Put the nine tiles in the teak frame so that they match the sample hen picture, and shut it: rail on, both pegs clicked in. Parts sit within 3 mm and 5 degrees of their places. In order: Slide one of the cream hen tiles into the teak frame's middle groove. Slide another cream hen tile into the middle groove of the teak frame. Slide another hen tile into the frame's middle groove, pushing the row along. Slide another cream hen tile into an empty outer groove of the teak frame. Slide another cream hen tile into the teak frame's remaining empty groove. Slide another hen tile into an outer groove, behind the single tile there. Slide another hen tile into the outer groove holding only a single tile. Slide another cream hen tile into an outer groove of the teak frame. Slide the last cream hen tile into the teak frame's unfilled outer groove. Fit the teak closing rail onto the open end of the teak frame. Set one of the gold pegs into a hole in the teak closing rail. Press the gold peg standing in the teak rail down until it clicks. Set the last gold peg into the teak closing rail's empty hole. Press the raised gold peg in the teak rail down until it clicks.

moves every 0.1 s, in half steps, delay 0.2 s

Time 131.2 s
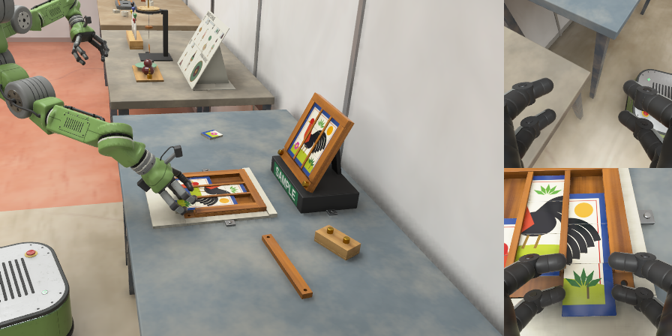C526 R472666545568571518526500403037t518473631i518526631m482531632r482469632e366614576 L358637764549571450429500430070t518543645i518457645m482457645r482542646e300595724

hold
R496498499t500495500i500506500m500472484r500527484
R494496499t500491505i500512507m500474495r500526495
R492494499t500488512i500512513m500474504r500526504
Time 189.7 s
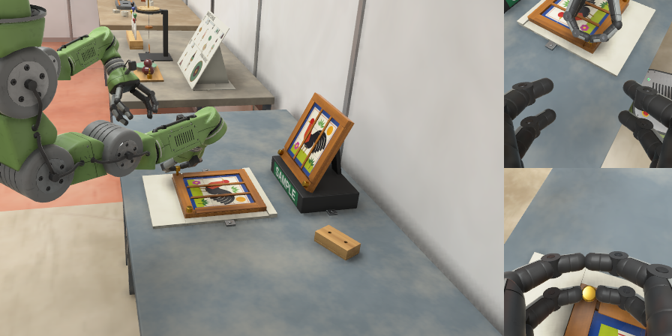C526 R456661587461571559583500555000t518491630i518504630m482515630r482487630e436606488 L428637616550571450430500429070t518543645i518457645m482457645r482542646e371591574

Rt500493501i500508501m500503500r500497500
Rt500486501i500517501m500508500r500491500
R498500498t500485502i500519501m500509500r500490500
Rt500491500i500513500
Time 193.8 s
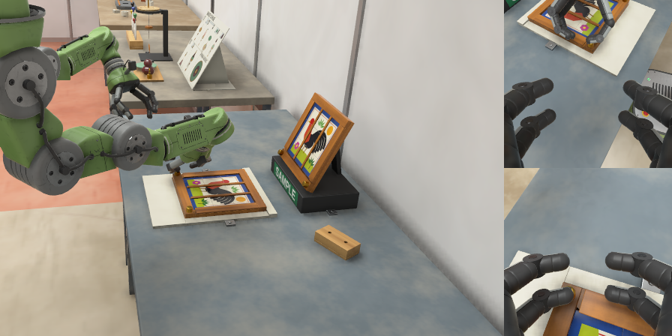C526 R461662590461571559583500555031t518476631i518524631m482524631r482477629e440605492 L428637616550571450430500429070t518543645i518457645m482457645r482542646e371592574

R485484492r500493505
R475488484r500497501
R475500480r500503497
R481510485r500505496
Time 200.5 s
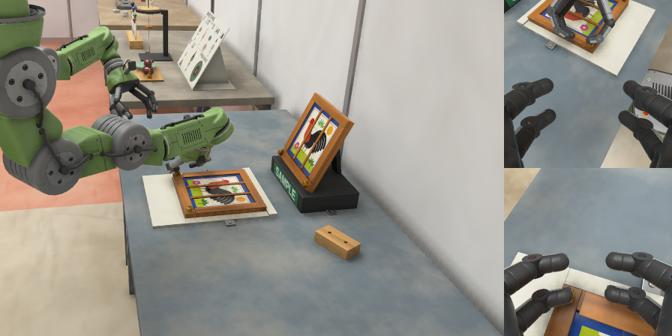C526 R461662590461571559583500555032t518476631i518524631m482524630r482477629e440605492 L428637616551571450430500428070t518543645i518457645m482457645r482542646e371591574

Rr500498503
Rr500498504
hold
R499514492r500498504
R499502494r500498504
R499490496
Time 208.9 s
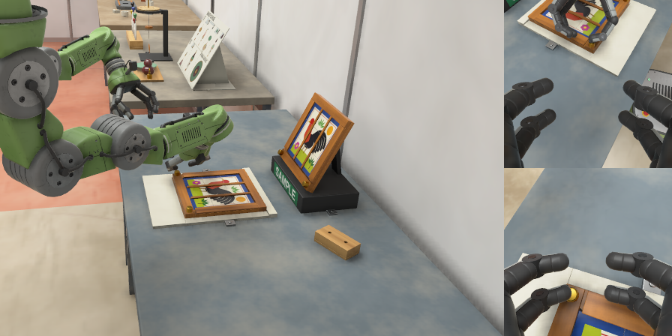C526 R460660589461571558583501555032t518476631i518524630m482524631r482475633e439604491 L428637616550571450430500429070t518543645i518457645m482457645r482542646e371592574

R491520491
R497522496
R502514498
hold
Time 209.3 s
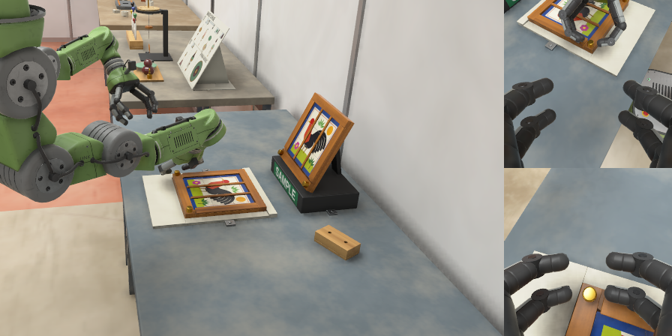C526 R456663587461571559583500556032t518476631i518524630m482524631r482476631e436607488 L428637616550571450430500429070t518543645i518457645m482457645r482542646e371591574

hold
hold
hold
Rt500503500i500497500m500497500r500503500
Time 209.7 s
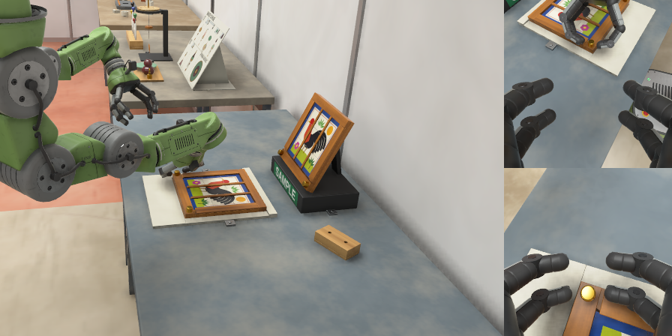C526 R456664587460571559583500556032t518476631i518524630m482524631r482476631e436607488 L428637616550571450430500429070t518543645i518457645m482457645r482542646e371591574

Rt500505500i500495500m500495500r500505500
Rm500495500r500505500
Rt500503500i500495500m500495500r500505500
Rt500502500i500495500m500495500r500505500
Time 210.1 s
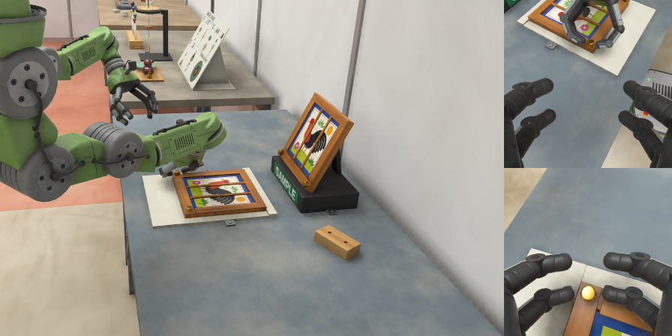C526 R456664587460571559583500556027t518479631i518522630m482521630r482478631e436607488 L428637616550571450430500429070t518543645i518457645m482457645r482542646e371591574

Rt500503500i500495500m500495500r500505500
Rt500503500i500495500m500495500r500505500
Rt500504500i500495500m500495500r500505500
Rt500504500i500495500m500501500r500501500
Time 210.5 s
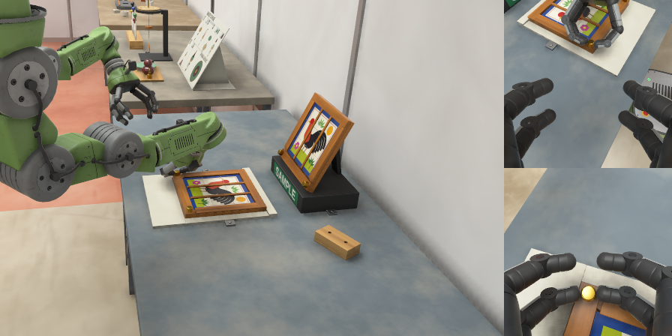C526 R456664587461571559583500556016t518483631i518515630m482515631r482485631e436607488 L428637616550571450430500429070t518543645i518457645m482457645r482542646e371591574

Rt500504500i500495500m500501500r500500499
Rt500504500i500495500
Rt500504500i500495500
Rt500504500i500495500
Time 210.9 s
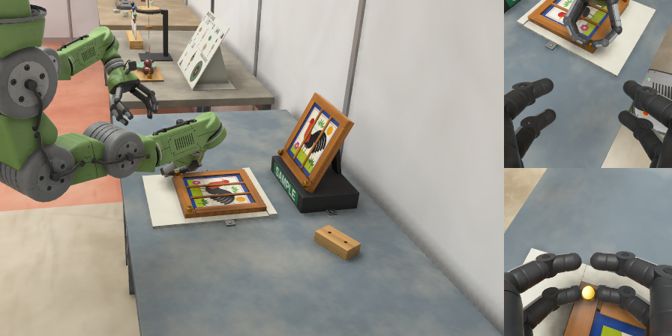C526 R456664587461571559583500556006t518488631i518509631m482515631r482485631e436607488 L428637616550571450430500429070t518543645i518457645m482457645r482542646e371591574

Rt500504500
Rt500504500i500498500
Rt500504500
Rt500501498i500496497m500496498r500504498
R498494498
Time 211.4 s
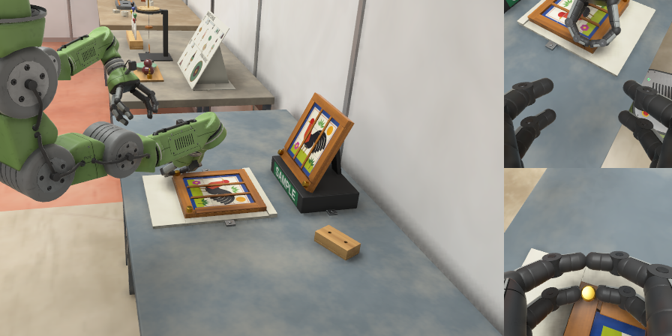C526 R456664587461571559583500556000t518493632i518506631m482515631r482485631e436607488 L428637616550571450430500429070t518543645i518457645m482457645r482542646e371591574

R498488498t500501498i500494497m500495498r500505498
R500482498i500495498
R499478496
R501472494r500503499
R504468489i500497498
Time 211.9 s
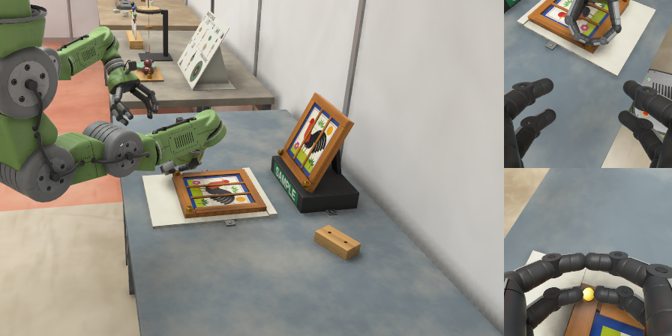C526 R456662587461571559583500556000t518492631i518504631m482513630r482487630e436607488 L428637616550571450430500429070t518543645i518457645m482457645r482542646e371591574

R509476482
R512486476
R509494482
Ri500497498
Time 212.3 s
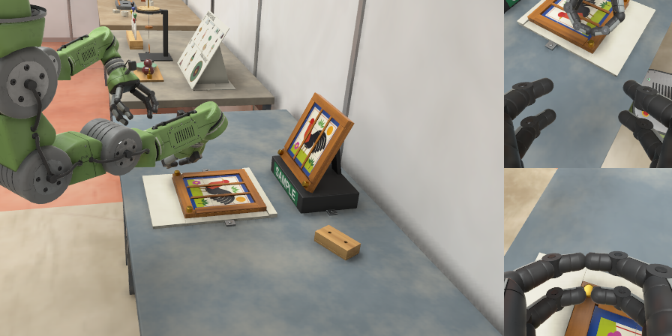C526 R457657585461571559583500556000t518492631i518504631m482510629r482490629e436605486 L428637616550571450430500429070t518543645i518457645m482457645r482542646e371591574

hold
Rt500501498
R501496496i500498498
R507480491t500495500i500506500m500505501r500494501
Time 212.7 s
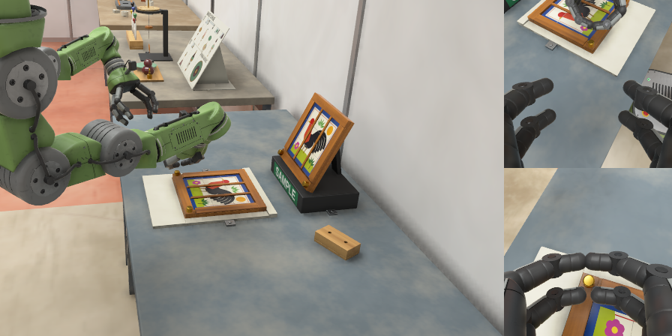C526 R459656583461571559583500556000t518492631i518504631m482510629r482490629e436605485 L428637616550571450430500429070t518543645i518457645m482457645r482542646e371591574

R515464481500502500500t500483503i500520502m500515503r500484503
R536454460500508500500t500476502i500528502m500521503r500479503
R559454436500514500500t500481501i500523501m500518502r500483502
R573460424500518500500
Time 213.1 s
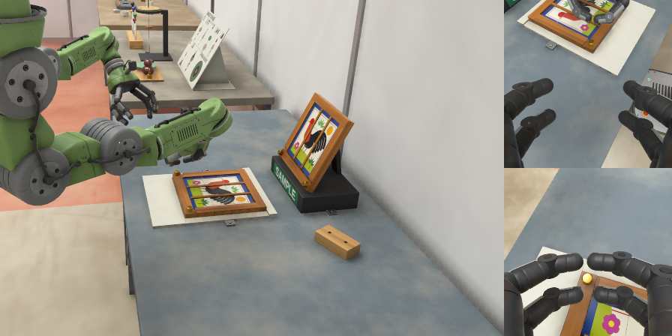C526 R460653582461571559583500555010t518485631i518511631m482515630r482484630e436604484 L428637616550571450430500429070t518543645i518457645m482457645r482542646e371591574

R580468417500518500500
R584472414500520500500t500500499i500501500
R584476414500520500500t500501500
R582480416500522500500
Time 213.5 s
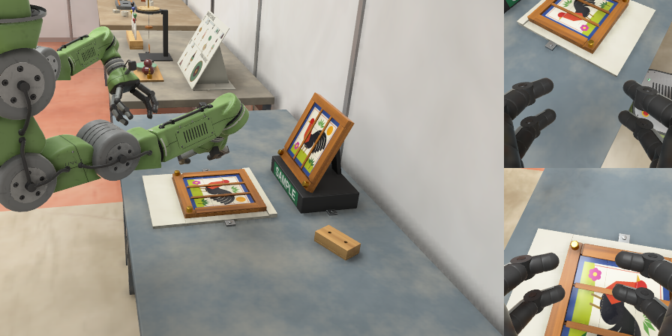C526 R473645569468571563589500546050t518466632i518533632m482532632r482468632e438602475 L428637616550571450430500429070t518543645i518457645m482457645r482542646e371591574

R584482416498524500500
R580482417498524500500
R573484424500524500500
R556490441500524500500
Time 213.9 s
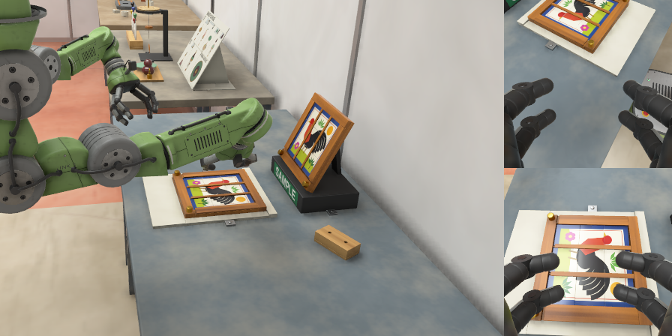C526 R494640549480571568596500529050t518467632i518533632m482533632r482468632e440600467 L428637616550571450430500429070t518543645i518457645m482457645r482542646e371591574

R536492460500520498500
R517496479500512498500
hold
hold
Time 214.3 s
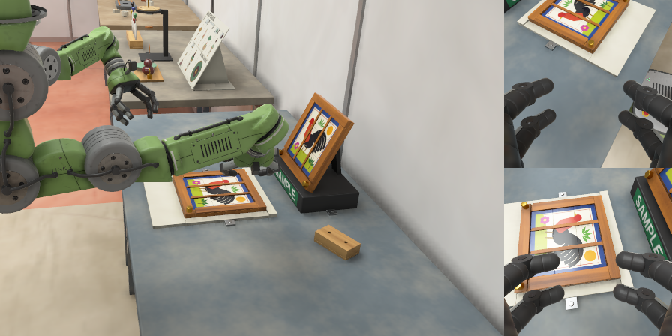C526 R507637537491571570599500513050t518467632i518533632m482533632r482468632e441600462 L428637616550571450430500429070t518543645i518457645m482457645r482542646e371591574

hold
hold
hold
hold
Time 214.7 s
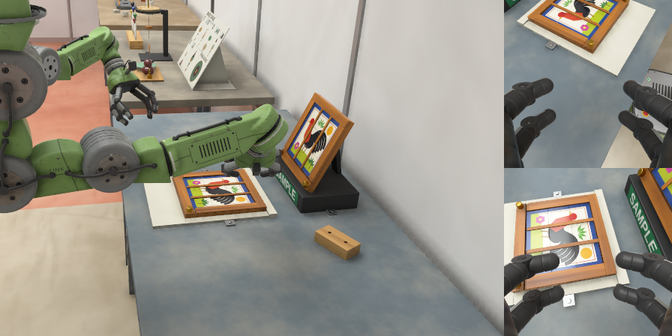C526 R507637536493571570599500511050t518467632i518533632m482533632r482468632e441600462 L428637616550571450430500429070t518543645i518457645m482457645r482542646e371591574

hold
hold
hold
hold
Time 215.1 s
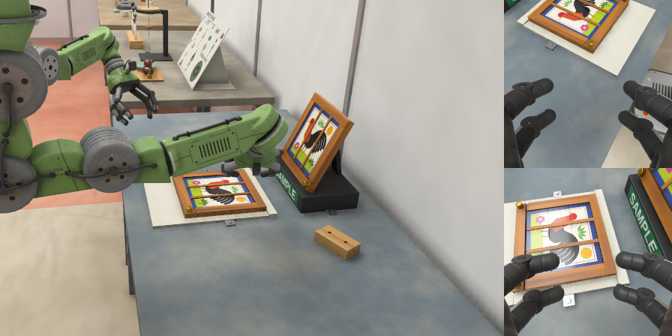C526 R507637536493571570599500511050t518467632i518533632m482533632r482468632e441600462 L428637616550571450430500429070t518543645i518457645m482457645r482542646e371591574

hold
hold
hold
hold
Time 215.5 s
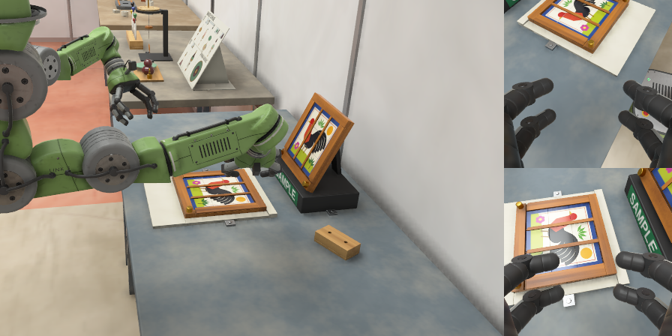C526 R507637536493571570599500511050t518467632i518533632m482533632r482468632e441600462 L428637616550571450430500429070t518543645i518457645m482457645r482542646e371591574

done
